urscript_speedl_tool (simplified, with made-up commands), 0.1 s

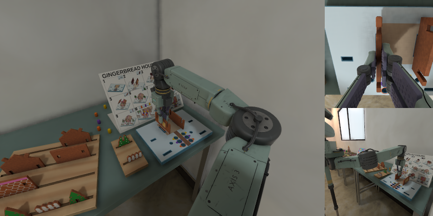R 1 450 550, 0 100 1, 82 0 57, 7. Base. Camera 540, 0 57 82, 100 0 0

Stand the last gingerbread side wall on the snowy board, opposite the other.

speedl(in_tool([0.000, 0.000, 0.000, 0.00, 0.00, 0.00]), a=5)
rq_move(255)
set_base([0.000, 0.000, 0.00])
